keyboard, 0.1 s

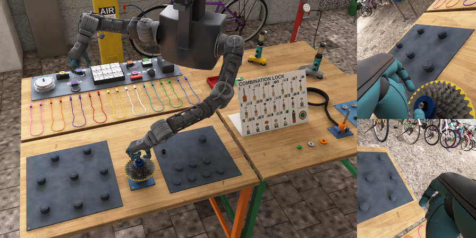R -458 920 1428, 0 100 1, -60 1 -80, 38, tips 15 11 114, 15 83 114, 6 44 74, -10 40 66. L -159 1154 1065, -1 100 0, 100 1 -7, 19, tips 16 -23 107, 17 -70 108, 6 -43 74, -10 -40 65. Base. Camera 1303, 1 65 76, 100 -2 0

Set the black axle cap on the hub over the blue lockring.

L> d8 r3 w12 q3 x3 index 0 2 0
